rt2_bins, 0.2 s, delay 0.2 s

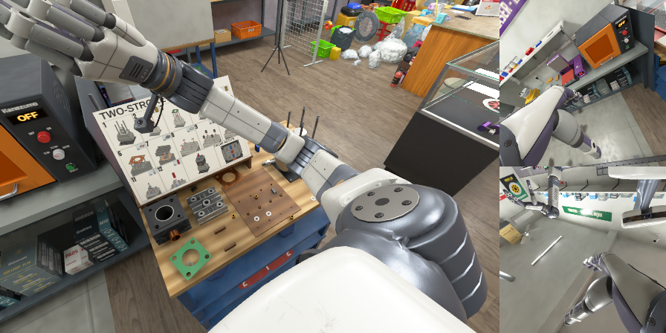R 474 -74 635, 52 51 68, -82 53 23, 96, tips 15 -12 123, 21 106 124, 4 106 125, -13 107 122, -28 104 102. L 395 467 515, 0 0 -100, -100 0 0, 96, tips 15 12 123, 21 -106 124, 4 -106 125, -13 -107 122, -28 -104 102. Base. Head -44 47. Camera 108 -55 686, 49 -48 -73, -70 -72 0

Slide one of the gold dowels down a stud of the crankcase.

0 149 95 91 161 205 146 0 128 128 128 128 128 128 128 128 128 128 128 128 128 128 128 128 128 128 128 128 128 0 128 128 128 128 128 128 128 128 128 128 128 128 128 128 128 128 128 128 128 128
